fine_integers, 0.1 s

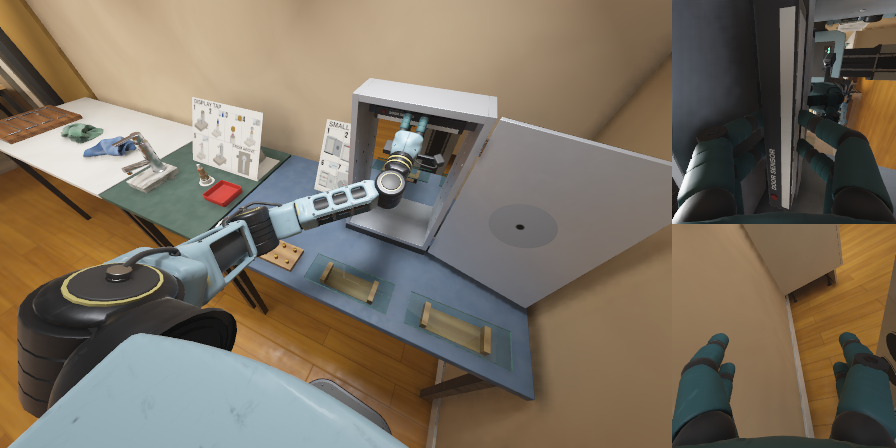R -80 -239 616, -89 -22 -41, -1 89 -46, 112, tips 19 -66 131, 19 66 131, -19 66 131, -19 -66 131. L 705 143 1229, 94 7 33, 33 4 -94, 24, tips 19 19 129, 19 -21 130, -19 -21 130, -19 20 130. Base. Camera 108 39 1479, 57 33 -75, 50 -87 0
-7980,-23928,61555,-2887,-20052,4947,11170,1857,-6585,13116,1857,6572,13120,-1857,6573,13120,-1857,-6570,13121,70497,14289,122927,-9737,9147,-12779,2381,1873,1882,12890,1857,-2119,13017,-1857,-2075,13027,-1857,1950,12977,0,0,0

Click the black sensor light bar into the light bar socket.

-7661,-23911,61598,-2876,-19999,4957,11170,1857,-6583,13116,1857,6567,13122,-1857,6567,13122,-1857,-6567,13123,70279,14379,122914,-9718,9113,-12780,926,1868,-1651,10657,1857,2948,8911,-1857,2973,8820,-1857,-2993,8813,53,2,-7
